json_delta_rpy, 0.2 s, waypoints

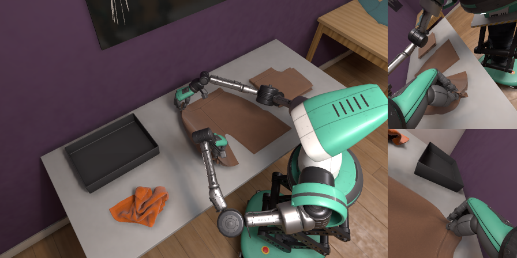R 711 -297 79, 11 7 -99, 88 46 13, 1, tips 16 36 126, 22 53 126, 3 52 126, -13 49 123, -28 49 109. L 449 4 173, 7 10 -99, 55 82 12, 0, tips 16 -38 125, 21 -52 126, 3 -49 125, -12 -48 122, -28 -49 110. Base. Camera 364 687 1279, 16 -58 -80, -96 -27 0

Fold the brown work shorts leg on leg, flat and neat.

{"right": {"position": {"x": -3.7, "y": -3.5, "z": 7.5}, "rotation": {"roll": 0.8, "pitch": -0.9, "yaw": 0.0}, "grip": 0.00, "thumb": {"thumb_x": 6.5, "thumb_y": 47.9, "thumb_z": -28.2}, "index": {"index_x": -4.1, "index_y": -28.1, "index_z": -14.1}, "middle": {"middle_x": 2.3, "middle_y": -15.4, "middle_z": -8.4}, "ring": {"ring_x": 0.7, "ring_y": -1.6, "ring_z": -1.6}, "little": {"little_x": 0.1, "little_y": -0.1, "little_z": 0.0}}, "left": {"position": {"x": -10.6, "y": -13.9, "z": 18.7}, "rotation": {"roll": 1.0, "pitch": -0.4, "yaw": 0.5}, "thumb": {"thumb_x": 5.8, "thumb_y": -46.8, "thumb_z": -27.9}, "index": {"index_x": -4.0, "index_y": 27.6, "index_z": -14.5}, "middle": {"middle_x": 2.1, "middle_y": 11.2, "middle_z": -6.1}, "ring": {"ring_x": 0.1, "ring_y": -0.3, "ring_z": -0.2}, "little": {"little_x": 0.0, "little_y": 0.1, "little_z": 0.0}}, "base": {"forward": -0.2, "left": -0.2, "turn_left": 0.0}}
